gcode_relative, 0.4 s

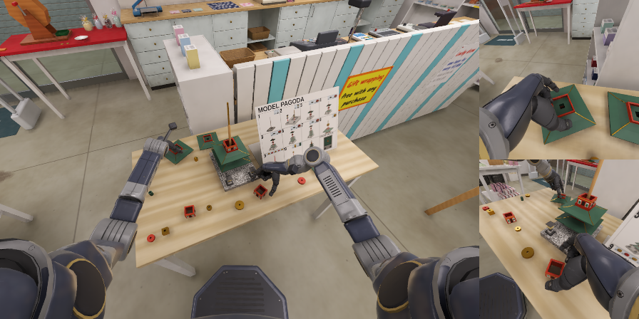R 459 -84 61, -37 34 -87, 68 73 0, 54, tips 15 -1 125, 15 94 126, 6 43 74, -10 41 66, -21 39 59. L 678 329 40, 40 -30 -87, -59 -80 0, 48, tips 15 -4 124, 15 -89 125, 6 -44 74, -10 -41 67, -21 -39 59. Base. Camera 109 1 680, 61 1 -79, 1 -100 0

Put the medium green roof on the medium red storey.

T1 G91 G1 X0.0 Y0.0 Z0.0 A0.0 B0.0 C0.0 S54.6
T2 G91 G1 X0.3 Y0.0 Z-7.0 A0.0 B0.0 C0.0 S44.0
T2 M100 (thumb) 0.0 -0.8 -0.5
T2 M100 (index) 0.1 0.0 0.0
T2 M100 (ring) 0.0 0.0 -1.0
